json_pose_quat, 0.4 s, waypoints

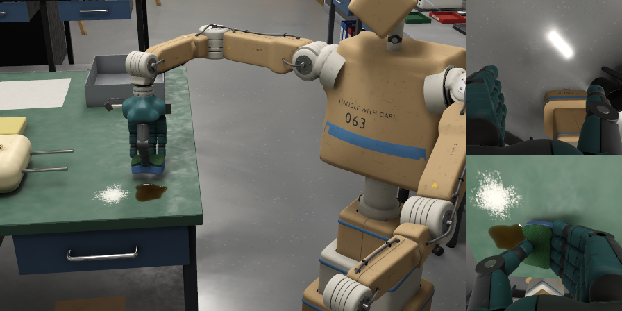R 428 -566 951, 10 8 -99, -76 -64 -13, 34, tips 0 -35 181, 43 25 184, 14 25 184, -14 25 184, -43 25 184. L 661 242 708, 0 0 -100, 0 -100 0, 156, tips 0 97 180, 43 -93 183, 14 -93 183, -14 -93 183, -43 -93 183. Camera 1524 655 1731, -70 -57 -44, -63 78 0
{"right": {"position": [0.428, -0.566, 0.951], "rotation": [0.058, -0.904, 0.422, -0.029], "gripper": 0.034, "thumb": [0.000, -0.035, 0.181], "index": [0.043, 0.025, 0.184], "middle": [0.014, 0.025, 0.184], "ring": [-0.014, 0.025, 0.184], "little": [-0.043, 0.025, 0.184]}, "left": {"position": [0.661, 0.242, 0.708], "rotation": [0.001, -1.000, 0.000, 0.001], "gripper": 0.156, "thumb": [0.000, 0.097, 0.180], "index": [0.043, -0.093, 0.183], "middle": [0.014, -0.093, 0.183], "ring": [-0.014, -0.093, 0.183], "little": [-0.043, -0.093, 0.183]}}

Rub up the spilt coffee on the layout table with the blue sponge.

{"right": {"position": [0.441, -0.551, 0.944], "rotation": [0.055, -0.921, 0.383, -0.044], "gripper": 0.019, "thumb": [0.000, -0.031, 0.180], "index": [0.043, 0.023, 0.183], "middle": [0.014, 0.023, 0.183], "ring": [-0.014, 0.023, 0.183], "little": [-0.043, 0.023, 0.183]}, "left": {"position": [0.662, 0.242, 0.708]}}
